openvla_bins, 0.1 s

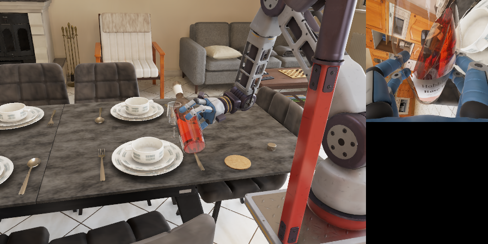R 5 -2 1006, -83 35 -43, -12 65 75, 57, tips 18 -37 145, 18 36 146, -18 39 146, -18 -40 146. Base. Camera 1346, 3 -91 -42

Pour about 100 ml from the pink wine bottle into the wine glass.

128 128 128 128 128 128 85 128 128 128 128 128 128 128 128 128 128 128 128 128 128 128
